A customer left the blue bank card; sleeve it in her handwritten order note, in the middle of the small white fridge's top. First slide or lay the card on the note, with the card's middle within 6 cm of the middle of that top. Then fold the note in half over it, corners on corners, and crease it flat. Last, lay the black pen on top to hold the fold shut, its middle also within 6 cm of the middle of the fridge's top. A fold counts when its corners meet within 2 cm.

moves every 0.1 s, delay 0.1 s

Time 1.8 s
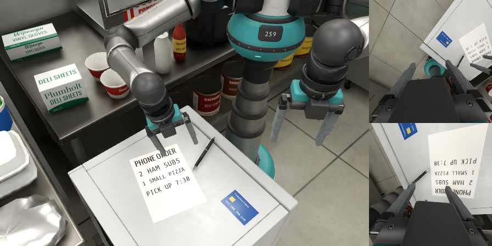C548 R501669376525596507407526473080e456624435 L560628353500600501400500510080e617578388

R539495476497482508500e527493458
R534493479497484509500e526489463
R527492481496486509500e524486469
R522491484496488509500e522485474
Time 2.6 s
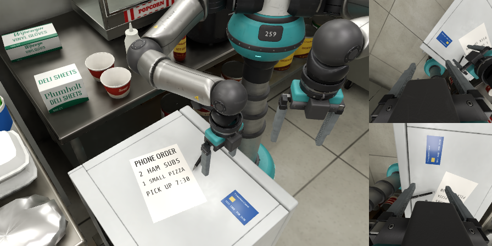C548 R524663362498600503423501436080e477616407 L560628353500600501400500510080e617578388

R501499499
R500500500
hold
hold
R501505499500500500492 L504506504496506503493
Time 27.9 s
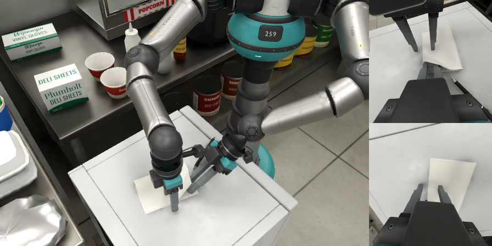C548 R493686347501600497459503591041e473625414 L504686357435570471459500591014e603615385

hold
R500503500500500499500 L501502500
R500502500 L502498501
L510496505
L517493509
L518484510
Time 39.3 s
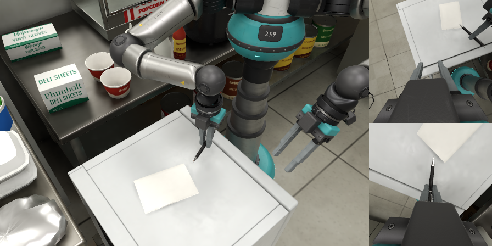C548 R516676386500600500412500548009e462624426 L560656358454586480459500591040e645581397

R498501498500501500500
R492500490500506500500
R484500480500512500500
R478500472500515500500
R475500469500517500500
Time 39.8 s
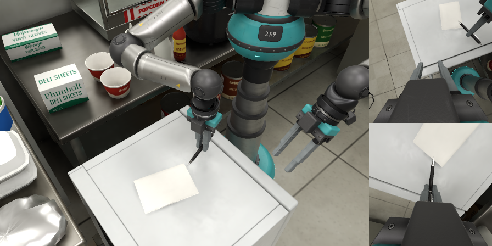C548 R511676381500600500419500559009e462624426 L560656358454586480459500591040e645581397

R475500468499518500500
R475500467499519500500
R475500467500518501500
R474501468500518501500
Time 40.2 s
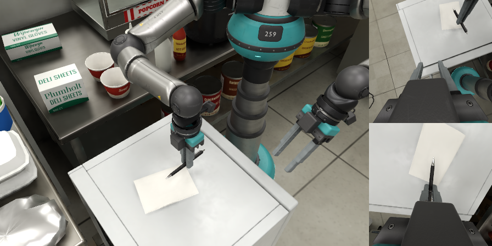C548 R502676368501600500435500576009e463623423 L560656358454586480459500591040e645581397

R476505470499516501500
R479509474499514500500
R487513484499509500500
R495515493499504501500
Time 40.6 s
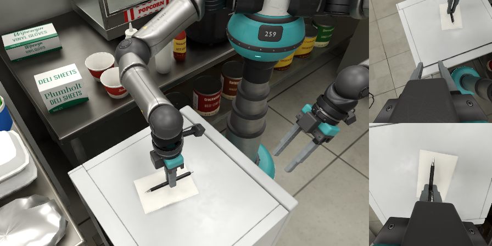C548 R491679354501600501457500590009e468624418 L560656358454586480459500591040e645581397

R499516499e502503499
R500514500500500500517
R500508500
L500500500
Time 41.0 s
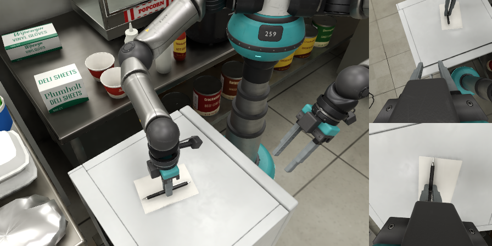C548 R490685353500600500459500591010e469625418 L560656358454586480459500591040e645581397

hold
hold
hold
hold
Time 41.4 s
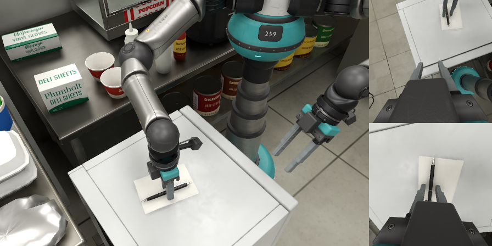C548 R490685353500600500459500591026e469625418 L560656358454586480459500591040e645581397

R500490500500500500504
R500478501500500500513
R502467506
R504462514500500500513
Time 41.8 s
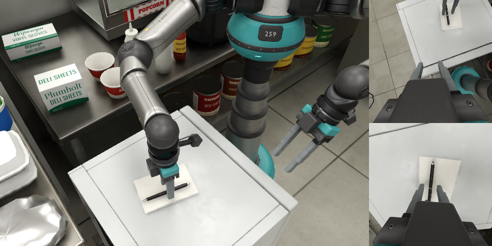C548 R491679354500600500459500591039e467622418 L560656358454586480459500591040e645581397

R506463523
R508467529500500500516
R508470532
R508471532501500500510e486484514
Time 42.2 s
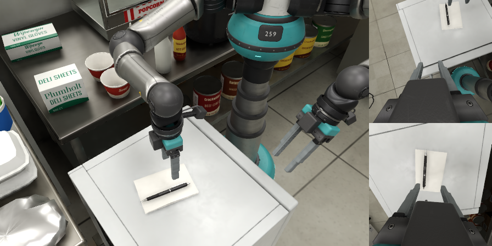C548 R493665363500600499459501591060e463618422 L560656358454586480459500591040e645581397

R507476527e488479511
R505482520e491482509
R503490511
hold
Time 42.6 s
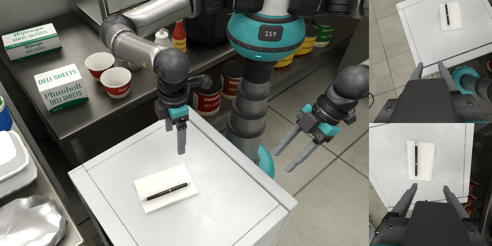C548 R496655374499600499459500591070e457611428 L560655358454586480459500591040e645581397

hold
hold
hold
hold
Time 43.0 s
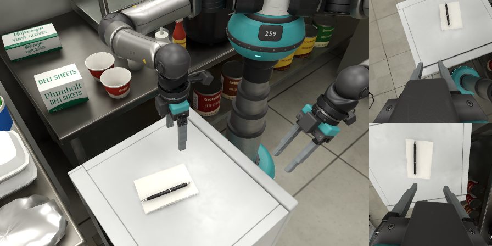C548 R496654375500600500459500591070e457611428 L560656358454586480459500591040e645581397

hold
hold
hold
hold
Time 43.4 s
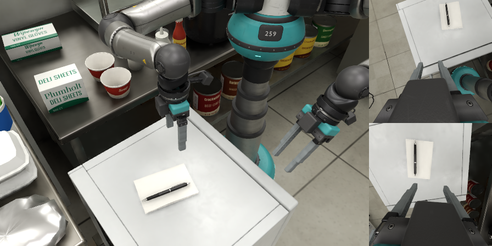C548 R496654375500600500459500591070e457611428 L560656358454586480459500591040e645581397

hold
hold
hold
hold
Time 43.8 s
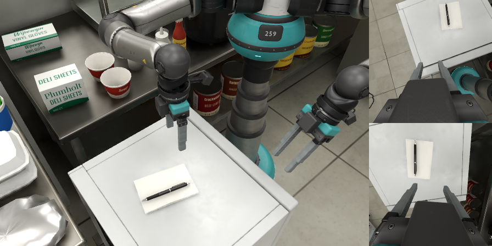C548 R496654375500600500459500591070e457611428 L560656358454586480459500591040e645581397

hold
hold
hold
hold
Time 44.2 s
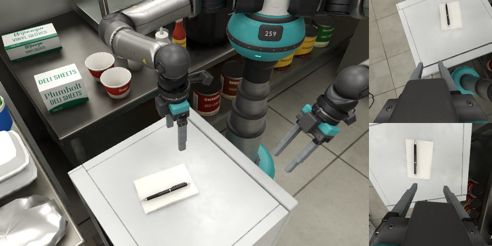C548 R496654375500600500459500591070e457611428 L560656358454586480459500591040e645581397

hold
hold
hold
hold
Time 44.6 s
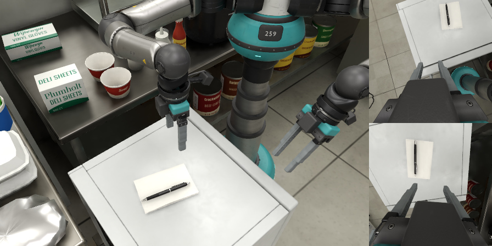C548 R496654375500600500459500591070e457611428 L560656358454586480459500591040e645581397

hold
hold
hold
hold
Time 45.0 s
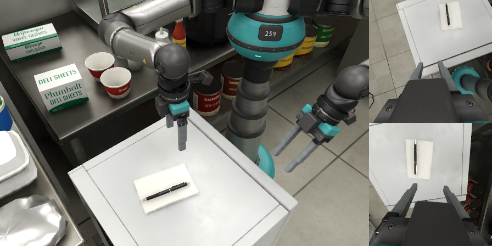C548 R496654375500600500459500591070e457611428 L560656358454586480459500591040e645581397

hold
hold
hold
hold
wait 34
done
